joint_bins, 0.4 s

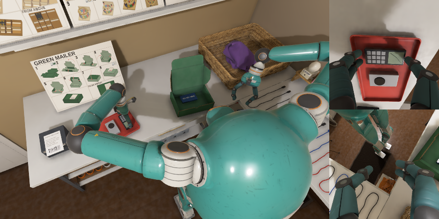R joints 86 92 -93 122 123 -66 -1, 286 -262 147, -32 37 -87, 81 58 -5, 51, tips 0 -35 146, 12 34 146, -12 33 146. L joints 64 69 -68 94 82 -75 52, 463 332 37, -1 1 -100, -98 -21 1, 97, tips 0 56 147, 12 -57 148, -12 -58 148. Torso joints 479. Base. Camera -119 346 936, 52 -22 -83, -37 -93 2

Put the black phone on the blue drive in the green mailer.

128 128 128 128 128 128 128 103 128 128 128 128 128 128 128 128 128 126 125 123 124 126 135 128 215 128 134 127 128 125 127 128 125 127 128 128 128 128
